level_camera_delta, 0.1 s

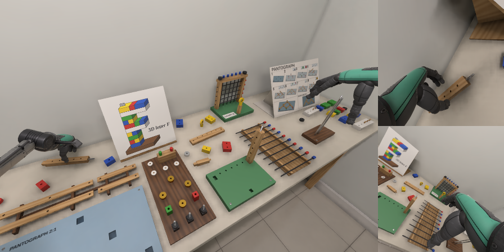R 397 247 379, -6 99 13, -44 -14 89, 96, tips 15 -12 123, 21 106 124, 4 106 125, -13 107 122, -28 104 102. L -524 543 454, -26 97 -3, 12 0 -99, 43, tips 15 -18 125, 24 -76 126, 6 -75 125, -10 -40 66, -21 -39 60. Base. Head 0 35. Camera 1354, 0 64 77, 100 0 0

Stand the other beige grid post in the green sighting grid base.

R500500500 L499504500500500500501t500500500m500500500r500500500l500500499 B500500500
